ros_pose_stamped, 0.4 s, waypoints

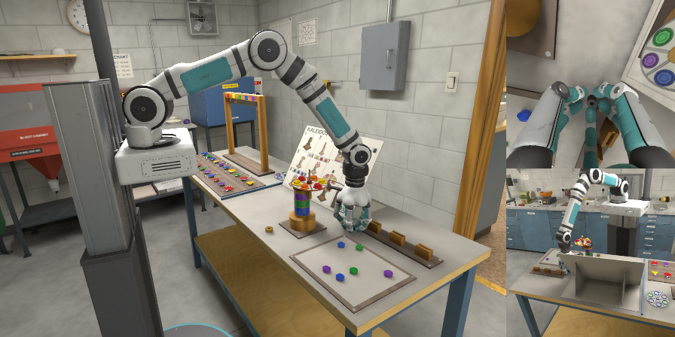R 647 -112 11, 0 0 -100, 89 -45 0, 26, tips 0 -21 146, 20 -7 147, 12 17 147, -12 17 146, -21 -7 146. Base. Camera 121 -896 535, 23 92 -32, 96 -26 -6
pose: {position: {x: 0.6473, y: -0.1125, z: 0.0105}, orientation: {x: -0.852, y: -0.524, z: 0.001, w: 0.002}}
gripper: {position: 0.0260}
thumb: {thumb_x: 0.0000, thumb_y: -0.0208, thumb_z: 0.1464}
index: {index_x: 0.0198, index_y: -0.0066, index_z: 0.1465}
middle: {middle_x: 0.0122, middle_y: 0.0172, middle_z: 0.1466}
ring: {ring_x: -0.0122, ring_y: 0.0172, ring_z: 0.1465}
little: {little_x: -0.0207, little_y: -0.0068, little_z: 0.1463}
base: {forward: 0.0000, left: 0.0000, turn_left: 0.000}

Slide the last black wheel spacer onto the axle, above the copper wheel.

pose: {position: {x: 0.6473, y: -0.1125, z: 0.0109}, orientation: {x: -0.850, y: -0.526, z: -0.002, w: 0.001}}
gripper: {position: 0.0120}
thumb: {thumb_x: 0.0000, thumb_y: -0.0144, thumb_z: 0.1465}
index: {index_x: 0.0130, index_y: -0.0040, index_z: 0.1465}
middle: {middle_x: 0.0077, middle_y: 0.0110, middle_z: 0.1467}
ring: {ring_x: -0.0080, ring_y: 0.0110, ring_z: 0.1465}
little: {little_x: -0.0146, little_y: -0.0049, little_z: 0.1463}
base: {forward: 0.0001, left: -0.0009, turn_left: 0.000}
